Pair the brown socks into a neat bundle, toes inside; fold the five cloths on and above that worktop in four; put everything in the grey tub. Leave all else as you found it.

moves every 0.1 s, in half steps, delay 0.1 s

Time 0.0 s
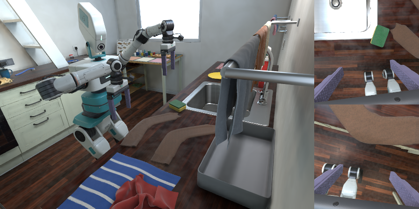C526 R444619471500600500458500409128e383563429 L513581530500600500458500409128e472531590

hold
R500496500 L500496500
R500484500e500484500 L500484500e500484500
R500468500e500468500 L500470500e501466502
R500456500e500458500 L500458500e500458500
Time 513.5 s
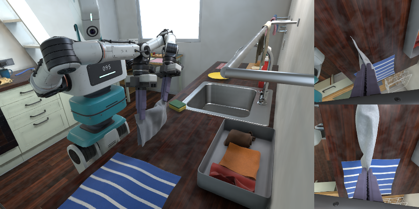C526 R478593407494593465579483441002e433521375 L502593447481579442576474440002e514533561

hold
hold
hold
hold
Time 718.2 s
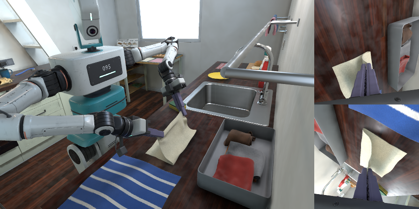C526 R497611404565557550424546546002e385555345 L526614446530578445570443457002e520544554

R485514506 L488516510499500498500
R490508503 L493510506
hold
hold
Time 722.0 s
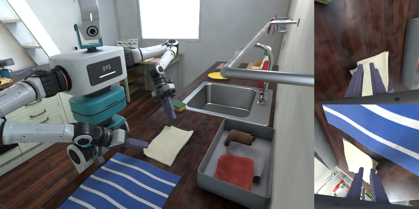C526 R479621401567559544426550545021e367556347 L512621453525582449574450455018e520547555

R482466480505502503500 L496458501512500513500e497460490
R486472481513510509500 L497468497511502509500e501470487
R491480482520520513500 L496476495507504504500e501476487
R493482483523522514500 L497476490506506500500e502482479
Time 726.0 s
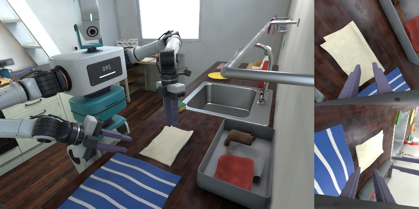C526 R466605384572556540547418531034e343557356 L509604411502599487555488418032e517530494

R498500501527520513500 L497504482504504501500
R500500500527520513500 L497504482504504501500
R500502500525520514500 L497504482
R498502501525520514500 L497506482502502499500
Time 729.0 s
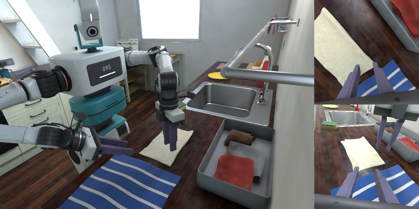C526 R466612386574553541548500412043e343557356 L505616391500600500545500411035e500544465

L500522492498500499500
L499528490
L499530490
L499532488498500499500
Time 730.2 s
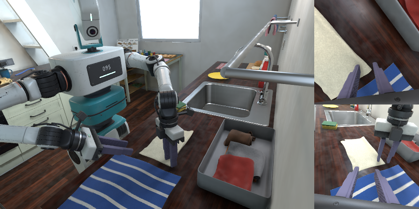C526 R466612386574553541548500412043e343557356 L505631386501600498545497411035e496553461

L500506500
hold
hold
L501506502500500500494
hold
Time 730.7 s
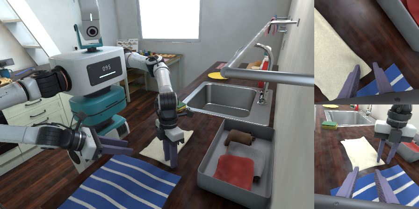C526 R466612386574553541548500412043e343557356 L505632386501600498545497411035e496554461

hold
hold
L500506500499500498495
L501506502
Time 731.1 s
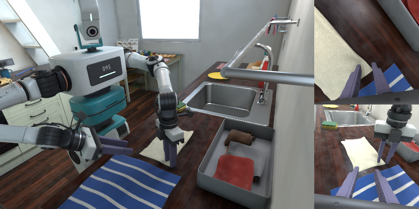C526 R466612387574553541548500412043e343557356 L505632386501600498545497411029e496554461

hold
hold
L501506502500500500496
hold
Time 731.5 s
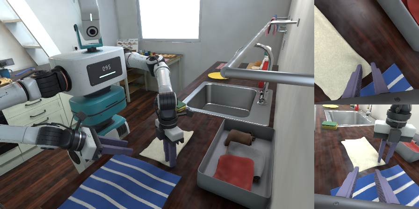C526 R466612386574553541548500412043e343557356 L505632386501600497545497411024e496554462

L499506502
hold
hold
hold
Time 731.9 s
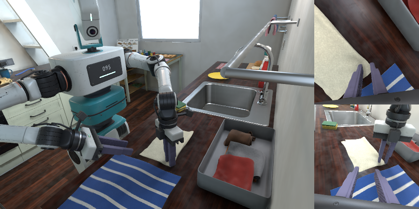C526 R466612386574553541548500412043e343557356 L505632386501600497545497411020e497553462

L501506502500500500496
hold
hold
hold
hold
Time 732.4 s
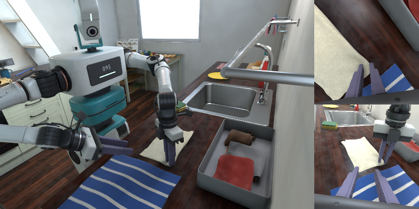C526 R466612387574553541548500412043e343557356 L505632386501600497545497411016e497553462

hold
L499506502500500500492
L499506504500500500492
L499506502500500500495
hold
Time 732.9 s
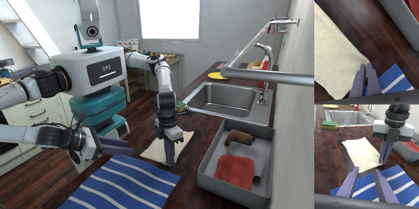C526 R466612386574553541548500412043e343557356 L505632387501600497545497411000e498553463

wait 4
L500502500
L500496500500500500507
L500490500
L500486500500500500510
L498484501
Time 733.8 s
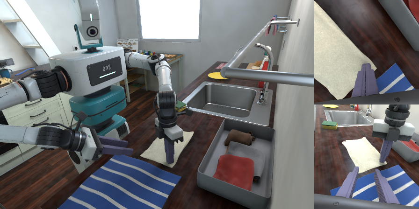C526 R466612386574553541548500412043e343557356 L505631387501600497545496411004e498552463

L500486500503496503519
L504490501504490507500
L507494502505488511509
L507496502505490509500
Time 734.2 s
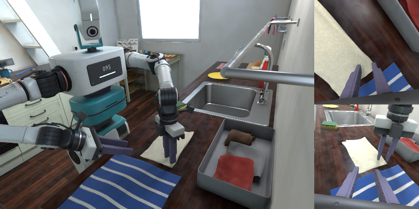C526 R466612386574553541548500412043e343557356 L505628387499600498548499412029e497552462

L502498501504494505500
hold
hold
L502502499500496500500
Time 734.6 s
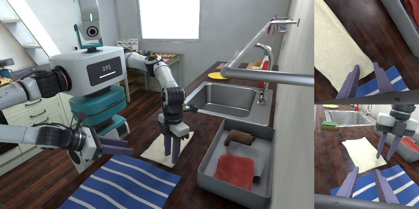C526 R466612386574553541548500412043e343557356 L506628387494600501553504415038e494554460

L501502498498490501500
L501504498498482501500
L503504497498476501500
L503504497496476501500
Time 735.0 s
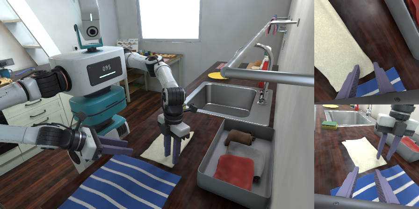C526 R466612386574553541548500412043e343557356 L506628387494600499559503419038e495554461

L503504497497476503500
L503502497499480502500
L501504498498488501500
L499512498498494501500
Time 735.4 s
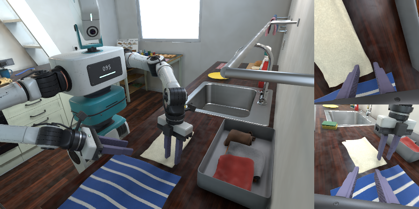C526 R466612386574553541548500412043e343557356 L507629386492600496572503431038e497554462

L500518500
L500518500
L500514500
L500508500
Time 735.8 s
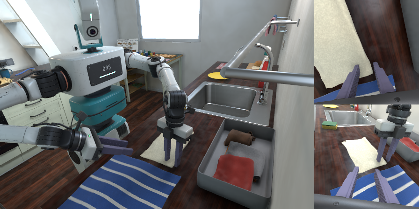C526 R466612386574553541548500412043e343557356 L507632386492600495574503433038e497555462

L500506500500500500497
hold
L499506502500500500493
L497506503
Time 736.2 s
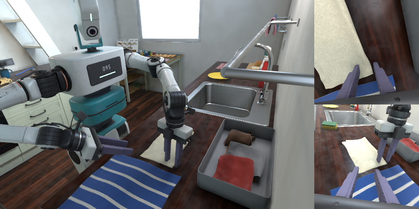C526 R466612386574553541548500412043e343557356 L506632386492600496574503433033e497556462

L499506502500500500495
L497506503
L497506503500500500495
L497506505
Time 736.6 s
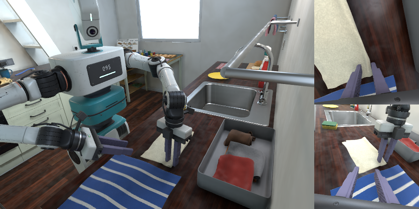C526 R466612386574553541548500412043e343557356 L506632387492600496574503433021e498555463

L497506503500502500496
L497506503
L497508503500500500500
hold
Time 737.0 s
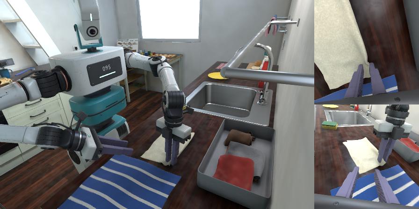C526 R466612386574553541548500412043e343557356 L505632387492600495574502433017e499555464

hold
hold
L497508503500500500496
L495508505500500500491
L495508505500500500491
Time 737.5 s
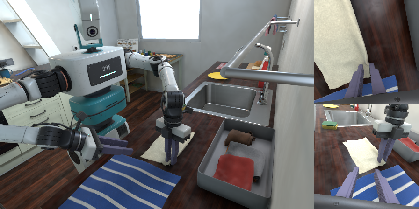C526 R466612386574553541548500412043e343557356 L505632388493600495574502433017e500554464

L495508505501502502491
L497508503
L499508502502500499495
hold
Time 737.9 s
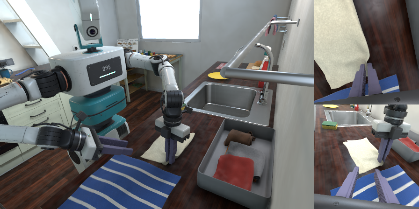C526 R466612386574553541548500412043e343557356 L505632388492600495574502433007e501554465

hold
hold
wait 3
L499500502501502502500
L499492504501504502500
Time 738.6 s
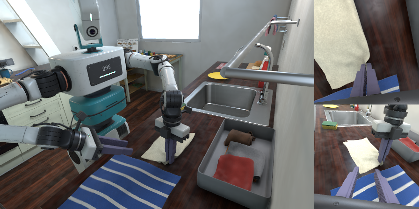C526 R466612386574553541548500412043e343557356 L504632388493600495574502433004e501554465

L499482504499506502500
L498474507499506502500
L496468509499508502500
L497466511497512503500
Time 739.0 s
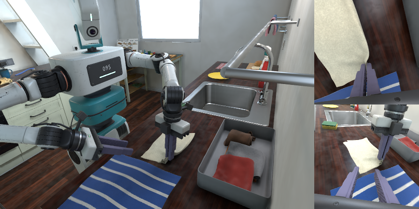C526 R466612386574553541548500412043e343557356 L504628389491599495571503430004e502552467

L497466513497514503500
L496466516497516505500
L495468518497516505500
L497468518497516505500
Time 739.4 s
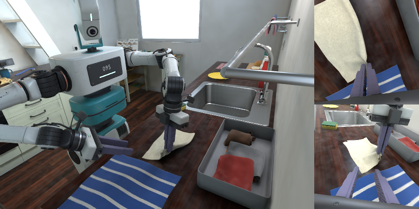C526 R466612386574553541548500412043e343557356 L503620393488599493563502422004e506548471

L495470520497516505500
L494474524497516505500
L495476526495516505500
L493476529495518505500
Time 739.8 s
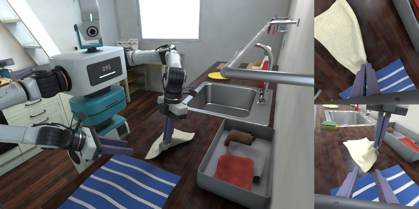C526 R466612386574553541548500412043e343557356 L502615397484598492554502416004e511544477

L492480531497518505500
L492484531497518505500e517488531
L493488529497516505500
L495490526497514505500
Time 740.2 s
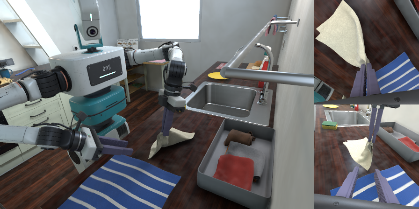C526 R466612386574553541548500412043e343557356 L500610404479597491541500409004e515542484

L496494524497512503500
L497496518499508502500
L496498509
L499500502500502500500
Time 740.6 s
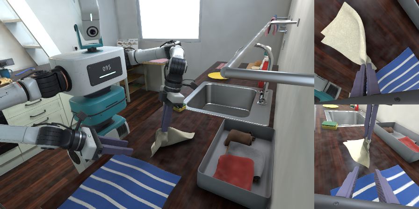C526 R466612387574553541548500412043e343557356 L500608409477597491534499406004e518542490

hold
hold
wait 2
R506502500500498500500
R513506503499494498500
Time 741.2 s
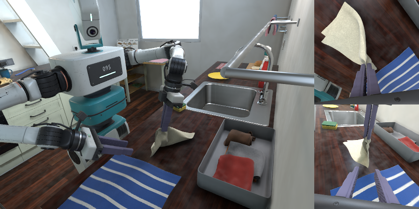C526 R466612386574553541548500412043e343557356 L499608409477597491534499406004e518542490

R518508503499488498500
R522510504502486499500
R525512508502484499500
R527512507501482498500
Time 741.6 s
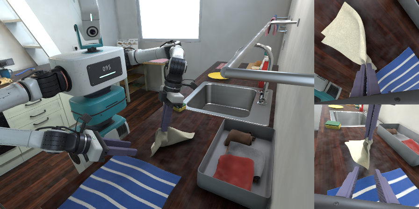C526 R470613387571552547555500416043e350557353 L499608409477597491534499406004e518542490

R527512509501484498500
R527514509500488500500
R528514511500488500500
R528512513499488498500
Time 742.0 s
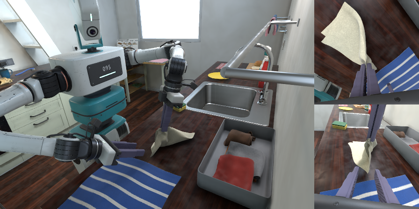C526 R476616389566551555564500423043e360559349 L499608409477597491534499406004e518542490

R527512513499488498500
R525512514502488499500
R523514516502488499500
R521516517500490500500
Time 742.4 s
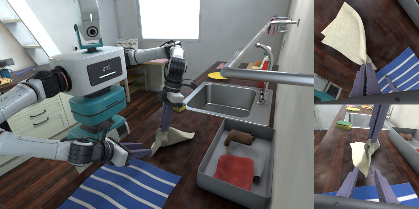C526 R482619392560550562572500430043e370561347 L499608409477597491534499406004e518542490

R521514517
R522514519
R520516519500500500500
R518518520
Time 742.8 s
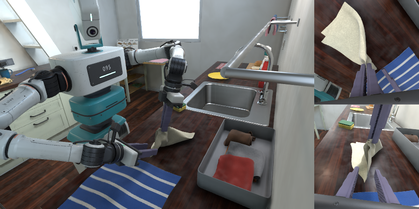C526 R487622396557550565575500434043e378563346 L499608409477597491534499406004e518542490

R518516520
R514514519
R511512516
R507510511
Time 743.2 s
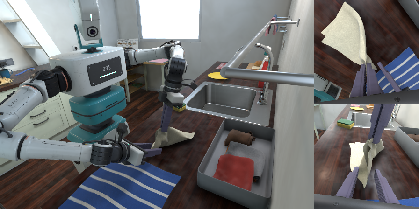C526 R491626401557550565575500434043e383565346 L499608409477597491534499406004e518542490

R505504505
hold
hold
hold
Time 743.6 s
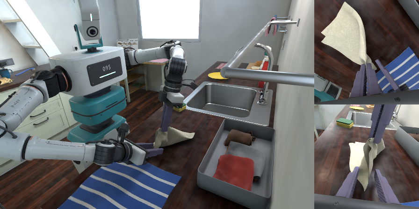C526 R492627402557550565575500434043e384565346 L499608409477597491534499406004e518542490

R498500501500500500460
R500500500500500500460
R500500500500500500460
hold
R500500500500500500474
hold
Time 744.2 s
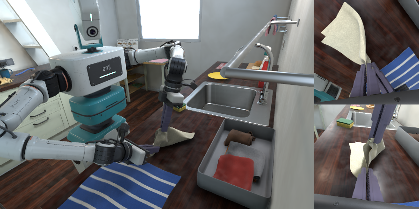C526 R492627402557550565575500434003e384565346 L499608409477597491534499406004e518542490

hold
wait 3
R501492502498500501500 L503492503498498501500
R502482501495498504500 L506484507497496503500
R505472503493496506500 L509476510495494504500
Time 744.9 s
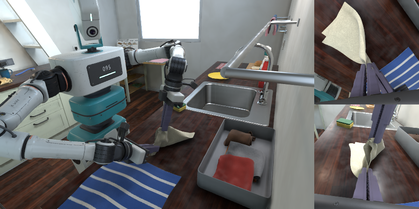C526 R492626402557551564575500434003e384565346 L500607409476597490535499406004e519541491

R508468506493496506500 L512472513495494505500
R510462508491496507500e522454498 L512466515495492505500
R510458508490496509500 L515464517493490506500
R511458509490496509500 L515464519493490504500
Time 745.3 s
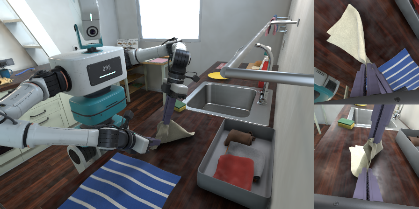C526 R494618404552558563577500436003e388557346 L502601412474595484541496409004e521540497

R513458511490496509500 L518464520495490505500
R513458511489496507500 L518464520495490505500
R513458511491496507500 L518466520495490505500
R514458513491496507500 L518466520493490504500
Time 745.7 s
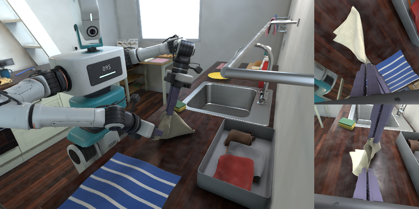C526 R496609406547566559579500438003e394547347 L506593416472593478548494413004e523538505

R516458512489496507500 L518466520493490504500
R515458510489496507500 L516466520493490504500
R515458508489496505500 L516466520492490502500
R515458508486496502500 L515466519490488501500
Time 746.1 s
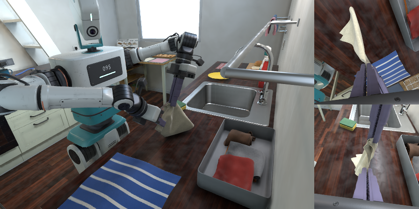C526 R500599408541572555580499441003e400538349 L510585421471591470555490417004e524537514

R515458508481496499500 L516466520489486499500
R517456508481496499500 L516466520489486497500
R516456506483496498500 L515468519487486497500
R515456502483496498500 L514468515487486499500
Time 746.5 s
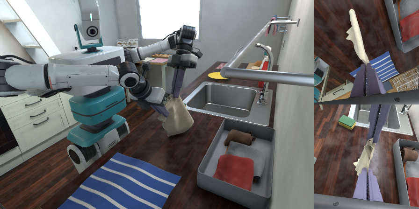C526 R503589410540579546582491444003e405528354 L513578425476588459563483424004e525535524

R516456500483496498500 L514468513489486499500e495490541
R517456495483496498500 L513468509489488497500e493488535
R516458491482498497500 L511468503489488497500
R518458489482500497500 L514468498491490496500
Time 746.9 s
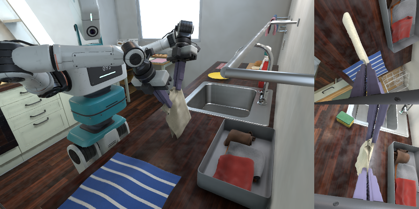C526 R507580410540584537584483448003e409520359 L516571427482584449570475433003e524534533

R521458486484502496500 L519468495491492496500
R524458483486502495500 L525468491491494496500
R526458482486502495500 L530468488493494496500
R528460482486502494500 L534470487493492496500
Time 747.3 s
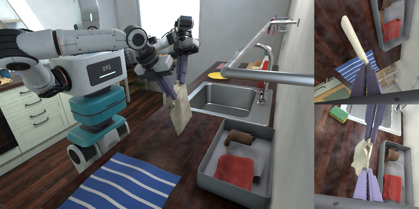C526 R512570407543586527582475449003e412514364 L520563426487580442573469439003e523533536

R530462479486502494500 L533472485490492494500
R530464479488502493500 L533472485490494494500
R532468479488502493500 L535474484492494494500
R533470476488504493500 L536478482492496494500
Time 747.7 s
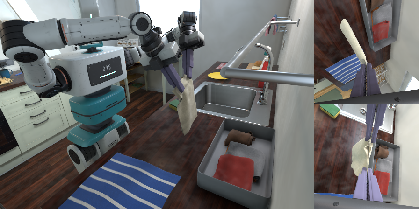C526 R519562403547587518580466451003e415510369 L528557422492577436575462445003e523532535

R534470474488504493500 L538480479492496494500
R536472473487502491500 L539482477490496492500
R538476471487502491500 L541484474490498492500
R538478471490504492500 L539486475492498494500
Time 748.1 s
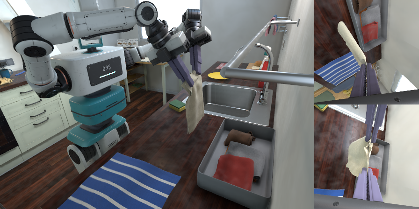C526 R526556398552585509577458453003e419508373 L536552417497572431574455450003e523532533

R534484472492504492500 L537488475494498493500e500494484
R527488476492502494500 L530490479495498495500
R520490482493500496500 L522494483495498497500
R511496489 L514500492497498497500
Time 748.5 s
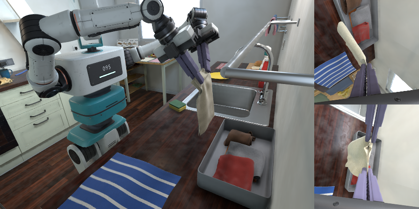C526 R533552393556583503575452455003e423507376 L542549412500569427573450453003e523531529

hold
R499500498499502498500
hold
hold
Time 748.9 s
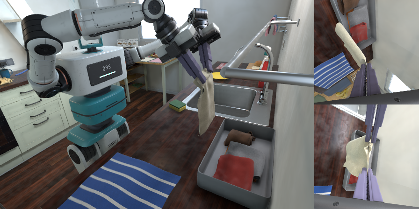C526 R534552392556583501574450455003e423507377 L543549412501568426573449454003e524532528

hold
hold
hold
hold
